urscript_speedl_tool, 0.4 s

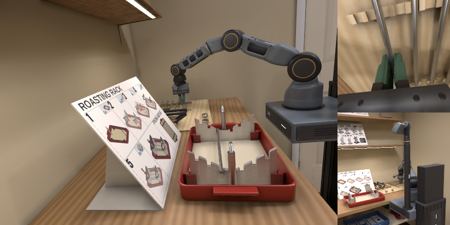R 43 282 1175, 0 100 0, -99 0 13, 7. Base. Camera 332, -4 28 96, 99 14 0

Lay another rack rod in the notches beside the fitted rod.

speedl(in_tool([0.191, -0.038, -0.103, -0.01, -0.01, 0.02]), a=5)
rq_move(255)
set_base([0.000, 0.000, 0.000])
